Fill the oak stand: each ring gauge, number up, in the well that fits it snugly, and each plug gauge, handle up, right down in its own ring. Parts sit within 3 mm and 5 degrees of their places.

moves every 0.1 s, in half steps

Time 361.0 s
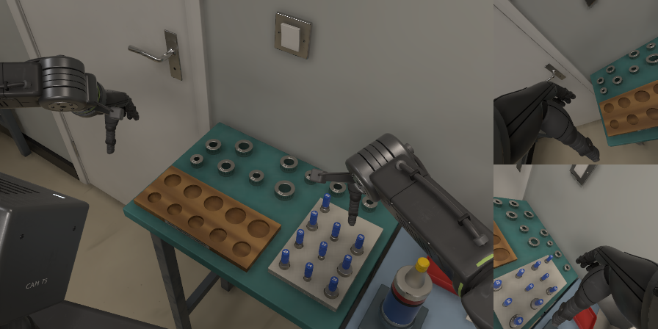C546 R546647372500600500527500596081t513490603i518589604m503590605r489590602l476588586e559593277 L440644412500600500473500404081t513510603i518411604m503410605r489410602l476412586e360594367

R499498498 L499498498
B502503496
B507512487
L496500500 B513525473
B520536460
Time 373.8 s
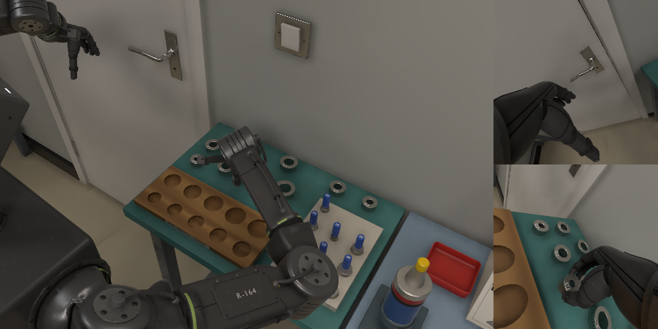C546 R492698431500600496508504600026t513518604i519556605m505556605r492534548l482534543e521663340 L407644470500600499474499403081t513510603i518411604m503410605r489410602l476412586e328611428

R367502475e496450544
R367502475496498501500r500501499l500501500e489442554
R367502475496500501500e480436562
R367502475496498501500e469428574
R368502476496498501500e458424579
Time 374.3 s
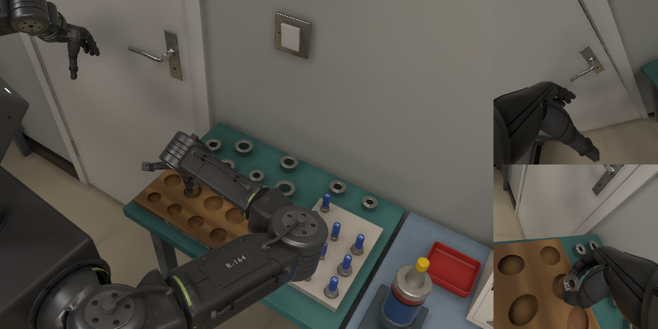C546 R464698426500600493507507600026t513518604i519556605m505556605r492535547l482535543e518651351 L407644470500600499474499403081t513510603i518411604m503410605r489410602l476412586e328611428

R373502477494498500500m499493497r499501499e446438579
R388500479e445448569
R411500482496500501500e451460555
R446498486e470470533
R475498492
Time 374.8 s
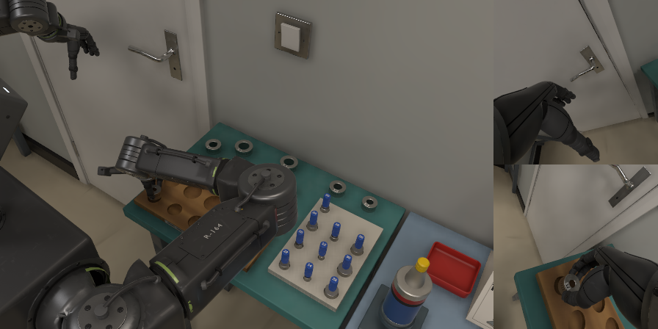C546 R444699422500600490507510599025t513518604i519556605m505556605r491536547l482535543e508640364 L407644470500600499474499403081t513510603i518411604m503410605r489410602l476412586e328611428

hold
hold
hold
hold
R500504500500494500500
R500510500500492497500
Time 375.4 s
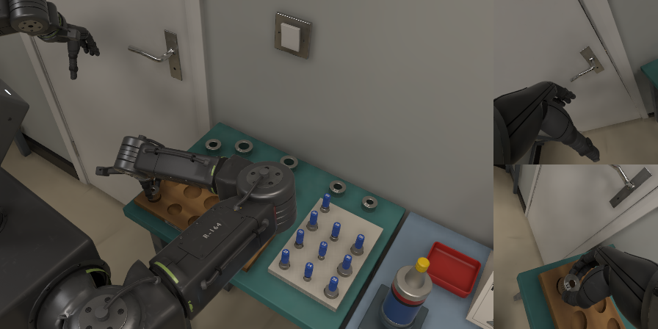C546 R444699422500599490506510599025t513518604i519556605m505556605r491536547l482535543e507639365 L407644470500600499474499403081t513510603i518411604m503410605r489410602l476412586e328611428

R500512500500492497500
R500510500
R500506503
R500502503501500501500
R501502501508500500500
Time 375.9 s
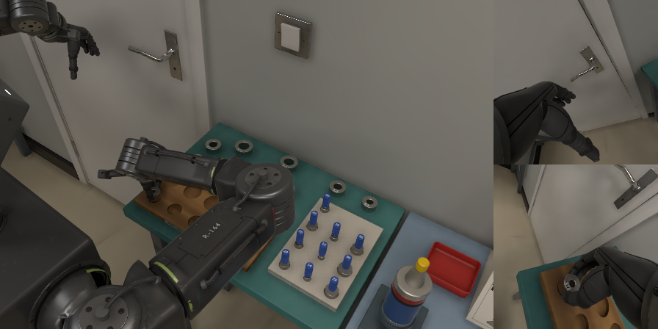C546 R444701423501599490503510599025t513518604i519556605m505556605r491536547l482535543e507640365 L407644470500600499474499403081t513510603i518411604m503410605r489410602l476412586e328611428

R500502497516500501500
R500506494517500500500m501495498
R500508492517500500500
R499508493
R500506494
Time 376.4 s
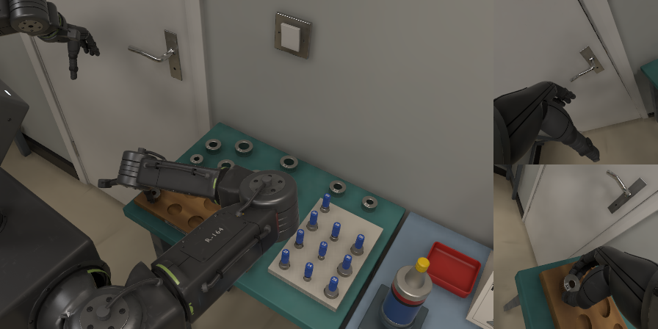C546 R444703423501600500503500600026t513517604i519555605m506555605r491536547l482535543e509643364 L407644470500600499474499403081t513510603i518411604m503410605r489410602l476412586e328611428

hold
hold
R499500496
hold
hold
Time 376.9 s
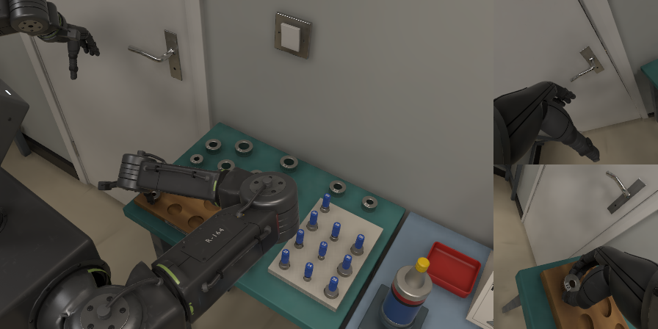C546 R444703423501600500503500600026t512518604i519555605m506556605r491536547l482535543e509644363 L407644470500600499474499403081t513510603i518411604m503410605r489410602l476412586e328611428

hold
R500500497500502500500t500507498i500497499m500497499
R500500497500504500500t500499500i500499500m500499500
Ri500501500m500501500
R501496499500506500500t500498500i500502500m500502500
R503480500t500498500i500502500m500502500
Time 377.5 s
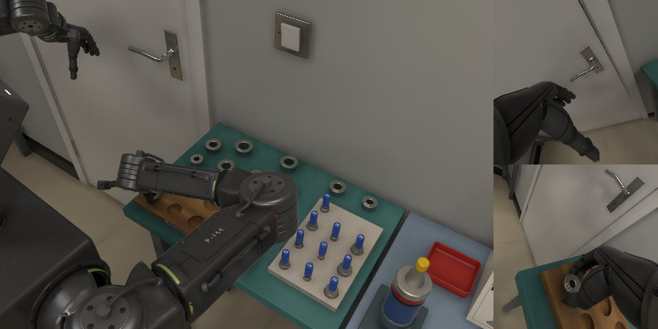C546 R444703423501600500505500600030t512515604i520557605m506558605r491536547l482535543e508644364 L407644470500600499474499403081t513510603i518411604m503410605r489410602l476412586e328611428

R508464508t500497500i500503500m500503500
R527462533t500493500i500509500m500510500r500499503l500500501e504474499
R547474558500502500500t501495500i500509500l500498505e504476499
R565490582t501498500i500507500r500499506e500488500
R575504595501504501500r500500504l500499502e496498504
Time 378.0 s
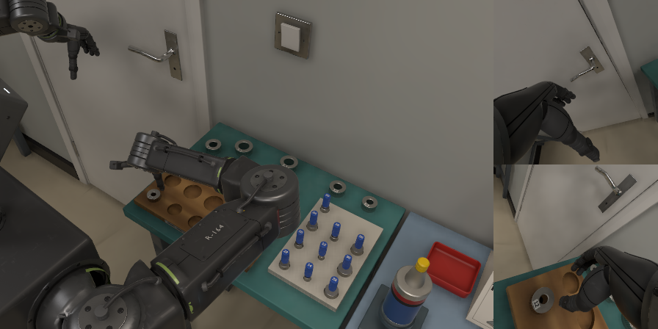C546 R451698433501600500507500600045t513510604i520567605m506568605r491534552l482533547e509640364 L407644470500600499474499403081t513510603i518411604m503410605r489410602l476412586e328611428

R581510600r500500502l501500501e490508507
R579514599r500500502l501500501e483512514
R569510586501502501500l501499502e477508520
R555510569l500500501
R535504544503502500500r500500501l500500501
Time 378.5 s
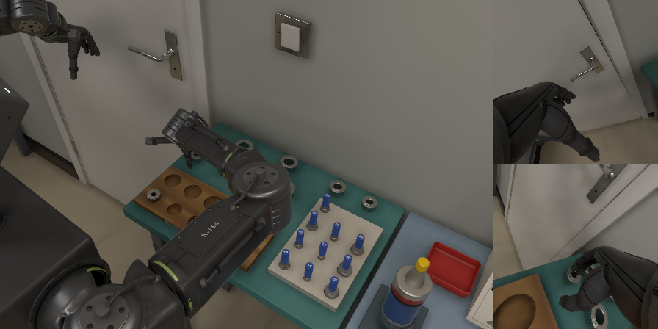C546 R465700451500600499508501600045t513510604i520568605m506568605r491534554l482532549e506641366 L407644470500600499474499403081t513510603i518411604m503410605r489410602l476412586e328611428

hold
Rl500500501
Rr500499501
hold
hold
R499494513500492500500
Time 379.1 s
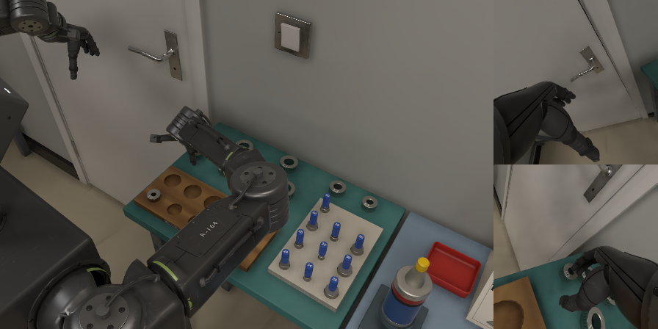C546 R467701454500600500509500600045t513510604i520568605m506568605r491534555l482532550e505641367 L407644470500600499474499403081t513510603i518411604m503410605r489410602l476412586e328611428

R497490528500484500500
R497494540500480500500
R497502537500480500500
R497504525
hold
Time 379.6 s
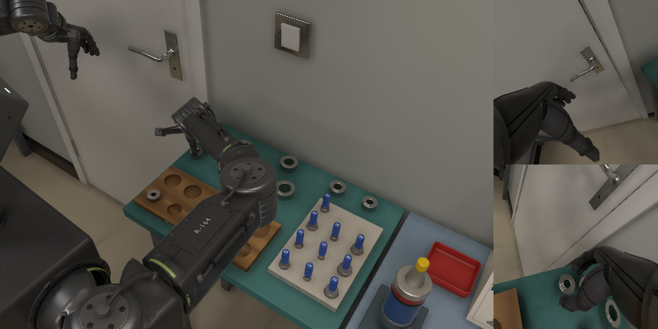C546 R466701461500600499497501600045t513510604i520568605m506568605r491534555l482532550e500643370 L407644470500600499474499403081t513510603i518411604m503410605r489410602l476412586e328611428

R500500500503498500500
hold
hold
hold
hold
R500518497t500503500i500497500m500497500
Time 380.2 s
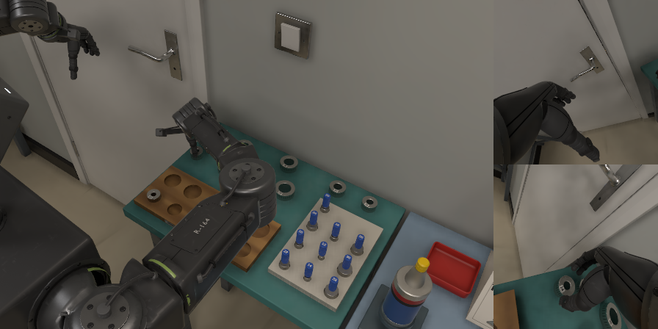C546 R466701461500600500496500600045t513510604i520568605m506568605r491534555l482532550e500643370 L407644470500600499474499403081t513510603i518411604m503410605r489410602l476412586e328611428

R500534497t500505500i500495500m500495500
R500532497t500505500
R500514497500500500500t500505500i500495500m500495500
R500500497t500504500i500496500m500495500
Rt500504500i500496500m500495500
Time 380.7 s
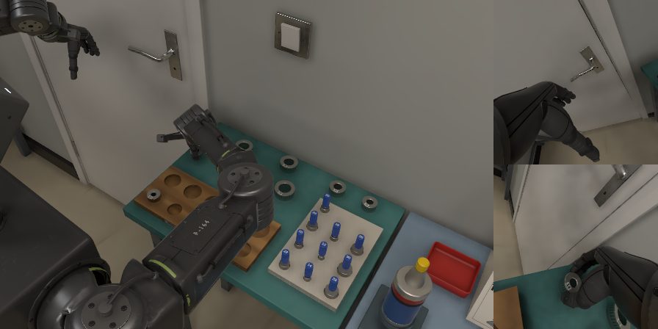C546 R466706461500600500496500600032t513516604i520561605m506561605r491534555l482532550e499646370 L407644470500600499474499403081t513510603i518411604m503410605r489410602l476412586e328611428

Rt500499500i500496500m500495500
Ri500496500m499500500
Rt500501500i500501500m500499500
Rt500509499i499500500m500498499r500500499
Rt500513498i499497499m500495498r500500497l501500498
R501496496t500509498i500497499
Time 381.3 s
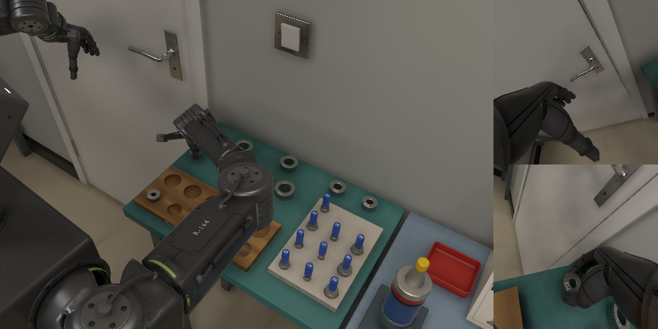C546 R466705461500600500496500600029t513518605i519559605m506559605r491534554l482532550e499646371 L407644470500600499474499403081t513510603i518411604m503410605r489410602l476412586e328611428

R500484486t500509498i500495499m500494498
R496472470497502500500t500510498r500500498l501501498
R490464442496504499500i499495499m500494498r500500498
R482464414494506500500t501512498m499493498r500500498l501500498e548466466
R479470391493508501500t501513497i499494499r500500498l500500498e554464460
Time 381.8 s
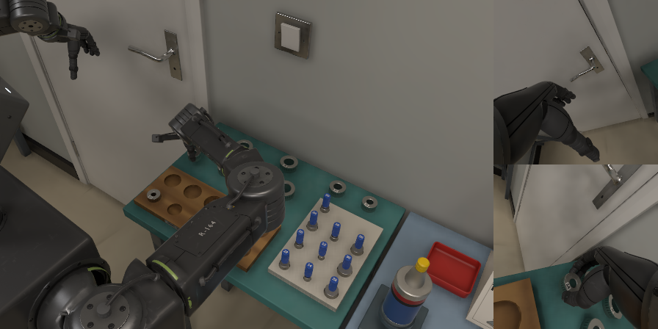C546 R465701456500600499497501600028t513518604i520558605m506559605r492534551l483533547e505642367 L407644470500600499474499403081t513510603i518411604m503410605r489410602l476412586e328611428

R476476380493508501500t501515497i499493499m500492498r500500498
R476484377490508501500r500500498l500500498
R475486376492508500500r500501498l500501498
R476492374489508500500
R477496378490508501500e530492465
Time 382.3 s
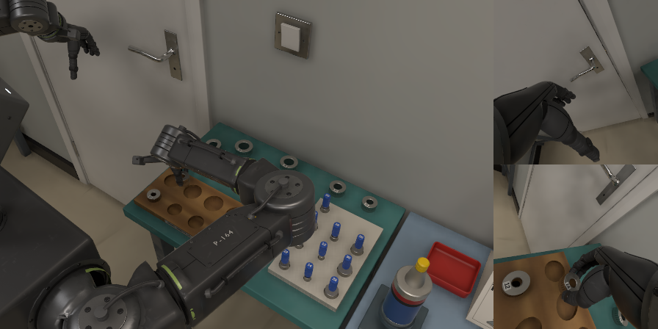C546 R460697429500600494504506600028t513518604i519558605m506558605r492534548l482534543e515638358 L407644470500600499474499403081t513510603i518411604m503410605r489410602l476412586e328611428

R480504395492508500500e521498473
R484510419493506501500r500501499l500501499e516500482
R490510451494504500500 Le503500500
hold
R499498490
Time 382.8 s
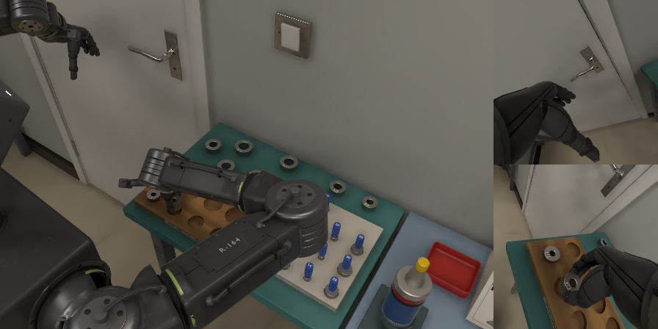C546 R457698413499600490508510599028t513518604i519558605m506558605r492535547l482535542e518637354 L407644470500600499474499403081t513510603i518411604m503410605r489410602l476412586e328611428

hold
hold
hold
R500506497501498501500
R500514497501496501500
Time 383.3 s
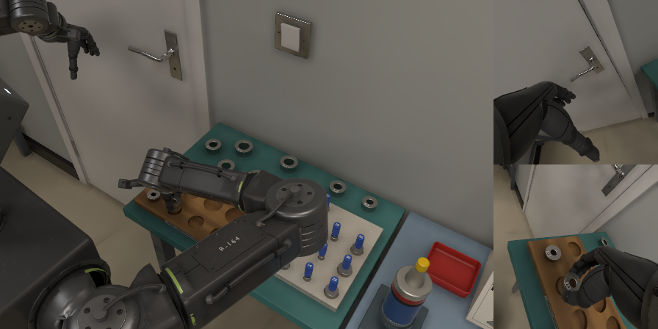C546 R457699413499599490508510599028t513518604i519558605m506558605r492535547l482535542e518637354 L407644470500600499474499403081t513510603i518411604m503410605r489410602l476412586e328611428

R500516497503496500500
R500512497
R500506500
R500504503
R501502501508500500500
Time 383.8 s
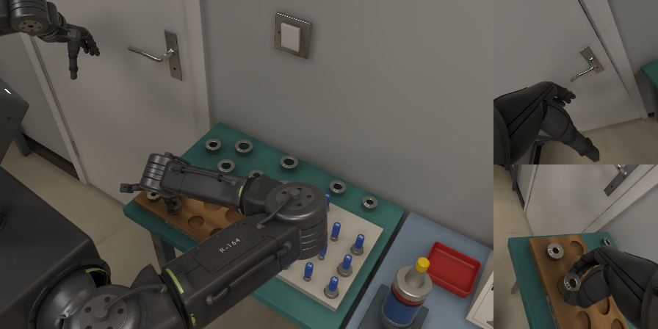C546 R457702414499600491506509599028t513518605i519558605m506558605r492535547l482535542e518639353 L407644470500600499474499403081t513510603i518411604m503410605r489410602l476412586e328611428

R500502497514498500500
R500504492518500499500
R500508492516500499500
R500508492
R500508494
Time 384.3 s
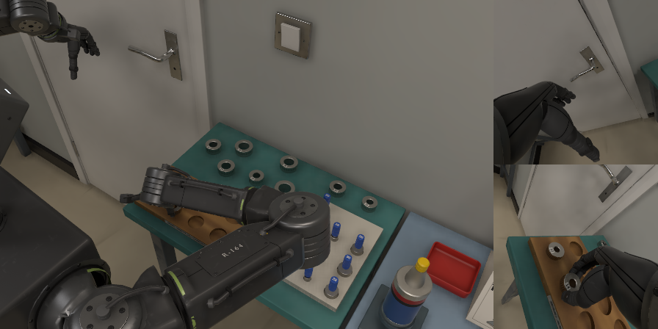C546 R457703413500600501506499600027t513518605i519558605m506558605r492535547l482535542e520642351 L407644470500600499474499403081t513510603i518411604m503410605r489410602l476412586e328611428

R499502496501500501500
hold
hold
R500500497
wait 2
Rt500508499i500497499m500496499
R500500497501504499500t500499500i500499500m500499500
R500500497501506499500i500501500m500501500
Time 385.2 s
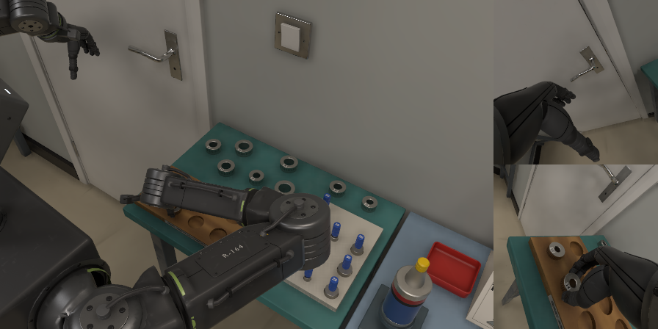C546 R457703413500600501506499600029t513517605i520558605m506558606r492535547l482535542e520643351 L407644470500600499474499403081t513510603i518411604m503410605r489410602l476412586e328611428

R501498496500506500500t500498500i500502500m500502500
R508478497500508500500t500498500i500502500m500502500
R521456499500512500500t500497500i500503500m500503500
R554440500500516500500t500493500i500509500m500509500r500499503l500499503
R588440500500520500500t500494500
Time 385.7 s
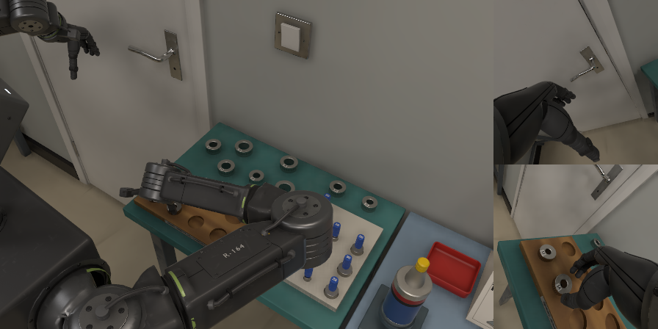C546 R460698413500600501514499599038t512513605i520563606m506563606r492535548l482535543e521640350 L407644470500600499474499403081t513510603i518411604m503410605r489410602l476412586e328611428

R616454500500522500500t500496500r500499506l500498505e544460431
R630466500500524500500l500499502
R637478501500524500500
R637484501500524500500r500500502l501500501
R639488500500524500500r500500502
